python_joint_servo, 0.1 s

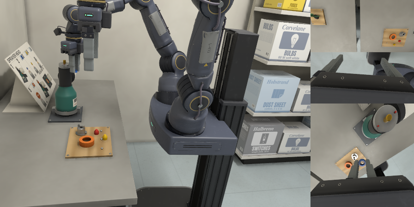R joints -26 37 -6 76 -15 75 54, 513 -75 269, -1 1 -100, -47 -88 0, 20. L joints 6 6 -4 70 -20 100 -13, 397 392 435, 0 0 -100, 0 -100 0, 110. Torso joints 501. Base. Camera 334 1027 595, -15 -91 -39, -99 12 10
right.servo_j([-0.453, 0.646, -0.102, 1.335, -0.266, 1.303, 0.949])
right.gripper.move(0.020)
left.servo_j([0.098, 0.108, -0.066, 1.223, -0.342, 1.741, -0.234])
left.gripper.move(0.110)
torso.move(0.501)
base.move(0.000, 0.000, 0.000)

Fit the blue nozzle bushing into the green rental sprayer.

right.servo_j([-0.393, 0.646, -0.129, 1.207, -0.262, 1.399, 0.903])
right.gripper.move(0.014)
